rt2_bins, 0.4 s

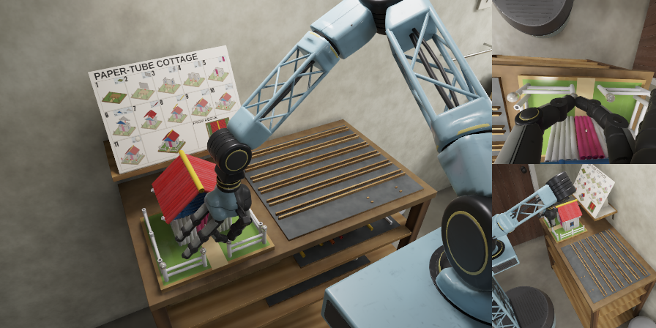R 541 245 108, 0 8 -100, 6 99 8, 0, tips 0 -10 174, 30 125 157, 0 11 177, -30 125 157. Base. Camera -77 489 870, 70 -35 -62, -47 -88 -3

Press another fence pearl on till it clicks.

0 128 128 128 128 128 128 255 128 131 128 128 128 128 128 121 125 128 128 128 128 128 128
